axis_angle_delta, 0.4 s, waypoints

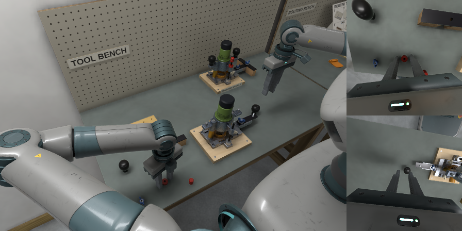R 497 -418 147, 0 0 -100, 0 100 0, 31. L 404 139 14, 0 0 -100, 26 -97 0, 39. Base. Camera 38 309 761, 61 -34 -71, -49 -87 0

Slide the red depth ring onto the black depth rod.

right position: 0.0 0.0 0.0
left position: 0.1 -0.2 0.5; gripper: 0.0
base: 0.0 0.0 0.0
